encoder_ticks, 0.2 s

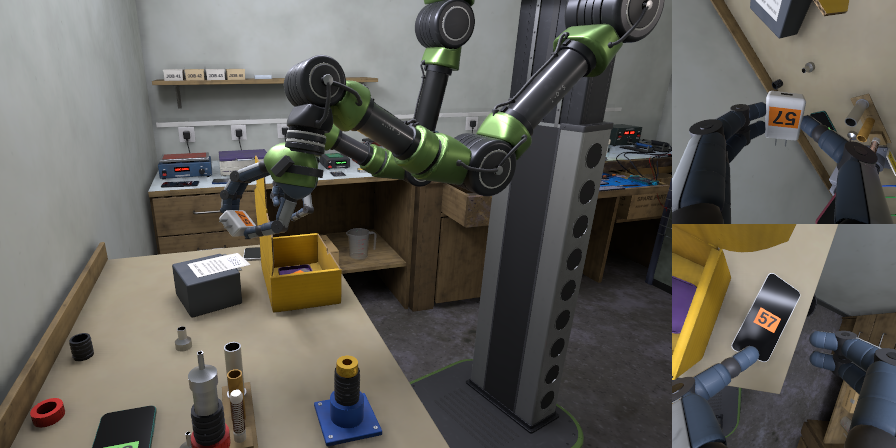R joints 11 4 115 27 -110 70, 528 -290 111, 37 -26 -89, 16 -92 34, 50, tips 0 -34 131, 12 33 132, -12 33 132. L joints -9 40 82 -11 -107 -48, 768 93 252, 60 -40 -70, -30 70 -65, 35, tips 0 26 145, 12 -26 146, -12 -26 147. Torso joints 652. Base. Camera 980 751 485, -47 -81 -34, -86 50 0
2178,2092,3358,2351,792,2848,50,0,-34,131,12,33,132,-12,33,132,1949,2498,2980,1924,832,1506,35,0,26,145,12,-26,146,-12,-26,147,652,0,0,2048

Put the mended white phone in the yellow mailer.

2218,2130,3314,2432,804,3055,50,0,-34,131,12,34,133,-12,34,132,1949,2498,2980,1924,832,1506,20,0,14,142,12,-16,144,-12,-16,143,652,0,0,2048
